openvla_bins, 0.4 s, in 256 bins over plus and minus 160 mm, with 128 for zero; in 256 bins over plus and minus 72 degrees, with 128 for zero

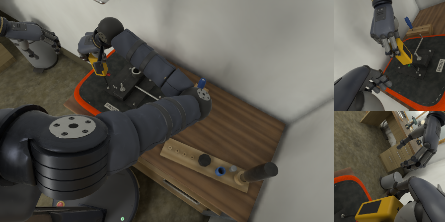R -264 -196 760, -1 18 98, -98 -19 2, 36, tips 14 21 124, 24 72 125, 6 73 125, -10 43 56, -22 42 51. L -439 -211 737, 4 39 92, -93 35 -11, 61, tips 15 -9 125, 21 -85 126, 4 -85 125, -12 -86 122, -27 -88 109. Base. Camera 902, 6 -43 -90

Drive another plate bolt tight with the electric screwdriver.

128 128 129 128 128 128 56 128 128 128 128 128 128 128 128 128 128 128 128 128 128 128 128 128 128 128 128 128 162 128 128 128 128 128 128 128 128 128 128 128 128 128 128 128 128 128 128
